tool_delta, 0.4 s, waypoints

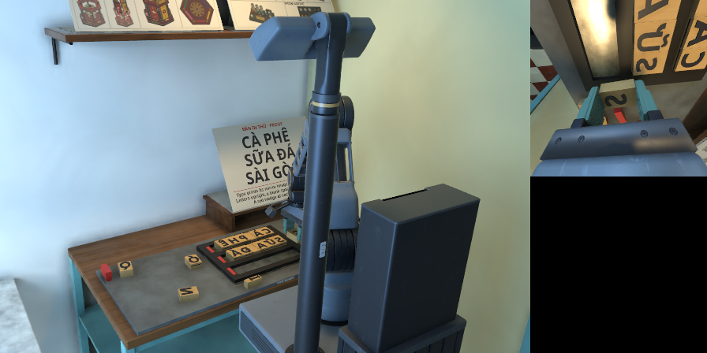R 122 707 1388, -3 100 6, -66 -6 75, 49. Base. Camera 790, 1 35 94, 100 -4 0

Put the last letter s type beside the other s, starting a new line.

R529483518499501511491 B500500500
